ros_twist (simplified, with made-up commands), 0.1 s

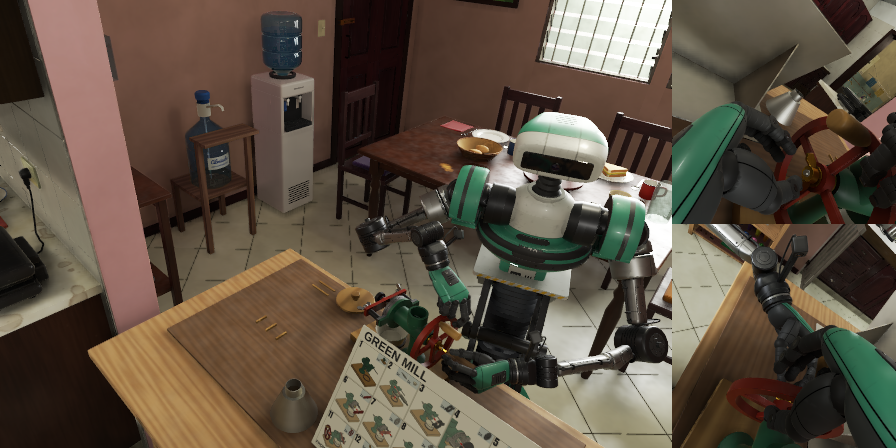R 414 -150 206, 0 0 -100, 50 87 0, 35, tips 15 22 124, 23 72 126, 6 72 125, -10 40 66, -22 40 59. L 484 -122 138, -29 -94 -16, -95 30 -1, 22, tips 15 -28 124, 24 -65 125, 6 -65 125, -10 -40 66, -21 -39 60. Base. Camera 1381 -63 1026, -78 -34 -52, -41 91 4

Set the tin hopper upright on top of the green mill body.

right_twist: {linear: {x: 0.001, y: -0.001, z: 0.048}, angular: {x: 0.00, y: 0.00, z: 0.00}}
right_gripper: {position: 0.034}
right_thumb: {thumb_x: 0.000, thumb_y: 0.000, thumb_z: 0.000}
right_index: {index_x: 0.000, index_y: 0.000, index_z: 0.000}
right_middle: {middle_x: 0.000, middle_y: 0.000, middle_z: 0.000}
right_ring: {ring_x: 0.000, ring_y: 0.000, ring_z: 0.000}
right_little: {little_x: 0.006, little_y: -0.004, little_z: 0.010}
left_twist: {linear: {x: 0.017, y: 0.028, z: -0.002}, angular: {x: 0.00, y: 0.00, z: 0.00}}
left_gripper: {position: 0.021}
left_thumb: {thumb_x: 0.000, thumb_y: 0.000, thumb_z: 0.000}
left_index: {index_x: 0.000, index_y: 0.000, index_z: 0.000}
left_middle: {middle_x: 0.000, middle_y: 0.000, middle_z: 0.000}
left_ring: {ring_x: 0.000, ring_y: 0.000, ring_z: 0.000}
left_little: {little_x: 0.000, little_y: 0.000, little_z: 0.000}
cmd_vel: {linear: {x: 0.000, y: 0.000}, angular: {z: 0.00}}
